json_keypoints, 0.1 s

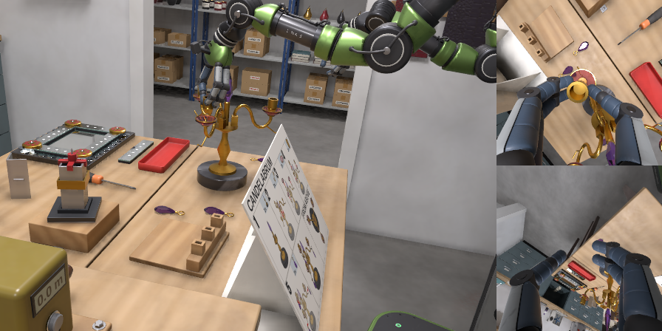R 565 -139 315, 41 2 -91, -80 49 -34, 38, tips 0 -28 146, 12 27 146, -12 27 146. L 684 370 278, -1 33 -94, 91 -39 -15, 20, tips 0 20 145, 12 -17 146, -12 -18 147. Base. Camera 30 1324 602, 44 -81 -39, -86 -51 9
{"right": {"points": [516.5, -140.8, 424.5, 588.3, -153.0, 324.8, 542.0, -124.4, 304.8], "thumb": [0.0, -28.1, 145.5], "index": [11.5, 27.2, 146.1], "middle": [-11.5, 26.7, 146.3]}, "left": {"points": [685.9, 331.1, 391.8, 702.4, 362.5, 275.4, 666.2, 378.3, 281.4], "thumb": [0.0, 19.6, 144.8], "index": [11.5, -16.8, 145.9], "middle": [-11.5, -18.2, 146.5]}, "base": [0.0, 0.0, 0.000]}

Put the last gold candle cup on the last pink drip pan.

{"right": {"points": [516.6, -140.6, 424.6, 588.1, -152.7, 324.7, 542.2, -124.3, 305.0], "thumb": [0.0, -27.3, 145.5], "index": [11.5, 27.3, 146.1], "middle": [-11.5, 26.8, 146.2]}, "left": {"points": [688.3, 337.2, 381.5, 698.8, 370.7, 266.0, 675.7, 380.7, 269.6], "thumb": [0.0, 12.1, 142.3], "index": [11.5, -12.0, 144.3], "middle": [-11.5, -11.2, 144.5]}}
